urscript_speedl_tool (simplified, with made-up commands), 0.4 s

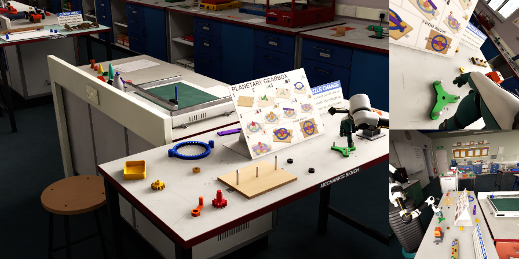R 621 817 1826, 5 100 2, 5 -3 100, 92, tips 15 -6 124, 24 100 125, 6 101 125, -10 40 66, -21 39 60. Base. Camera 885, -1 38 92, 100 3 0

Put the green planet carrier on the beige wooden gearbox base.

speedl(in_tool([0.010, 0.011, 0.004, 0.05, 0.10, 0.14]), a=5)
rq_move(13)
set_thumb([0.000, 0.000, 0.000])
set_index([0.000, 0.000, 0.000])
set_middle([0.000, 0.000, 0.000])
set_ring([0.000, 0.000, 0.000])
set_little([0.000, 0.000, 0.000])
set_base([0.000, 0.000, 0.000])
